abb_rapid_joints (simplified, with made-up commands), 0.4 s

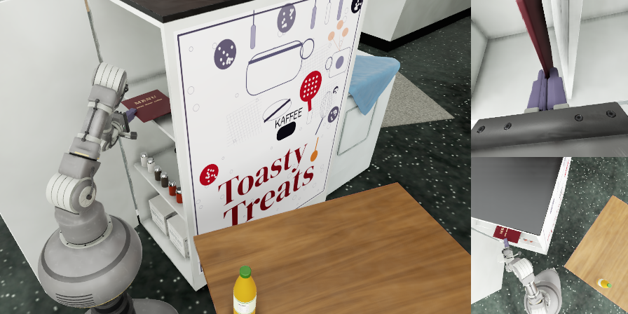R joints 22 46 31 130 19 -89 -114, 595 -43 255, 94 -34 0, -1 0 -100, 5. Torso joints 161. Camera -783 -512 1125, 78 1 -63, 2 -100 0
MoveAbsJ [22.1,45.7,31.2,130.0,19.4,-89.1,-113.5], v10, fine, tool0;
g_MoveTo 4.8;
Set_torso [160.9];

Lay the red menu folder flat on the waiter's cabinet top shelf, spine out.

MoveAbsJ [22.3,50.5,29.4,127.4,16.2,-90.7,-113.2], v80, fine, tool0;
g_MoveTo 0.0;
